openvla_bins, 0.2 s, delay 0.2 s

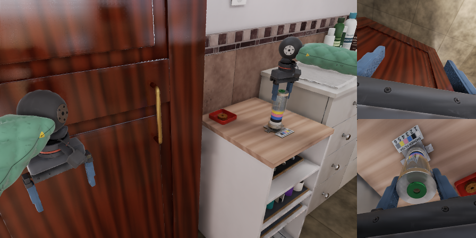R 446 -97 1100, 0 88 47, -95 15 -28, 57. L -261 171 589, 1 88 47, -76 31 -57, 110. Base. Camera 596, -1 -88 -47

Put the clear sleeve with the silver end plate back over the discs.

128 132 130 128 128 128 125 128 128 128 128 128 128 255 128 128 128
